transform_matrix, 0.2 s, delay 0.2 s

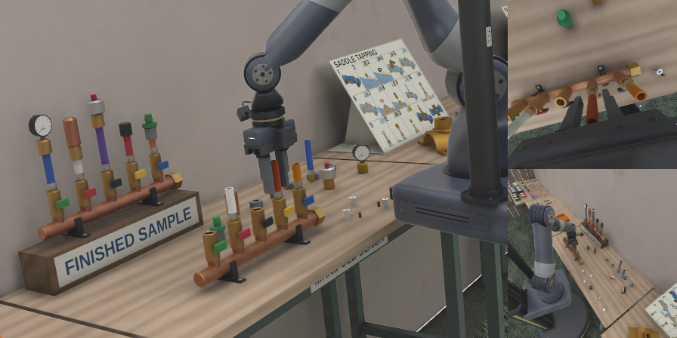R 302 337 133, 0 0 -100, 24 -97 0, 38. Base. Camera -971 1297 562, 79 -57 -24, -60 -79 -13
matrix: 0.970 0.243 -0.005 0.302 0.243 -0.970 0.000 0.337 -0.005 -0.001 -1.000 0.133; gripper: 0.038
base: 0.000 0.000 0.000

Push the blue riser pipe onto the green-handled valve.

matrix: 0.970 0.243 -0.004 0.301 0.243 -0.970 0.000 0.337 -0.004 -0.001 -1.000 0.155
